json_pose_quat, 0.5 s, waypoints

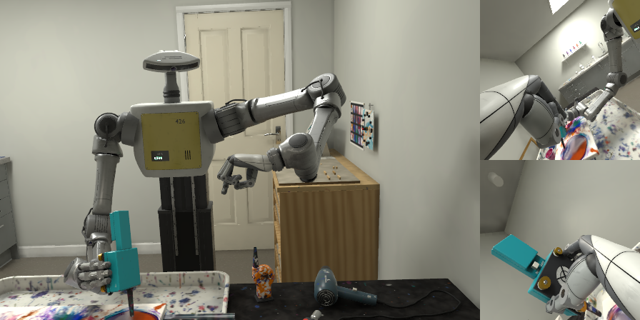R 722 -38 1013, 25 95 20, 91 -30 28, 86, tips 10 1 134, 26 104 137, 7 102 136, -10 103 132. L 564 221 1150, 0 -57 -82, 0 82 -57, 0, tips 23 -48 86, 19 -52 135, 7 -47 80, -11 -43 71. Base. Camera 1649 283 1437, -98 -2 -18, -1 100 -4
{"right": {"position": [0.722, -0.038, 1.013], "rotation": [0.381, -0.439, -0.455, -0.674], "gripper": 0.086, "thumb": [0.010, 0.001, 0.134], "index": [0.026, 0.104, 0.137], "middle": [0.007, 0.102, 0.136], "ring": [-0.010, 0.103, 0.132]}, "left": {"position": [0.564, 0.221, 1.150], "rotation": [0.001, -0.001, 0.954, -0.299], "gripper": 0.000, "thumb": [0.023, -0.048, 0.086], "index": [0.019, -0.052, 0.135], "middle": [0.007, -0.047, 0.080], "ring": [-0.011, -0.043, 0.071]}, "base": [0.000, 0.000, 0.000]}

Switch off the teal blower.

{"right": {"position": [0.726, -0.042, 1.013], "rotation": [0.410, -0.435, -0.424, -0.680], "gripper": 0.071, "thumb": [0.009, 0.058, 0.124], "index": [0.025, 0.082, 0.139], "middle": [0.006, 0.083, 0.133], "ring": [-0.010, 0.093, 0.133]}, "left": {"position": [0.564, 0.221, 1.151], "index": [0.019, -0.052, 0.134], "middle": [0.007, -0.047, 0.081], "ring": [-0.011, -0.043, 0.072]}}
